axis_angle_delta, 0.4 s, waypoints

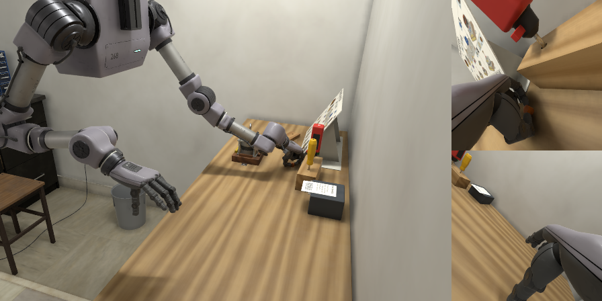R 323 -291 177, 35 -8 -93, 93 13 34, 96, tips 15 -12 123, 26 105 124, 5 106 125, -16 106 122, -40 102 103. L 584 433 3, -4 21 -98, -71 -70 -13, 4, tips 15 -33 108, 22 -60 110, 5 -43 74, -11 -40 66, -27 -37 60. Base. Camera 698 -911 658, -27 87 -41, 95 31 3

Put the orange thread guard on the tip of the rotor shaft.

right position: 0.0 0.0 0.0
left position: 0.0 0.0 0.0; gripper: 0.0; thumb: 0.1 -0.4 -0.2; index: 0.0 0.5 -0.2; middle: 0.0 0.0 -0.3; ring: 0.0 0.0 -0.4; little: 0.0 0.0 -0.3
base: 0.0 0.0 0.0
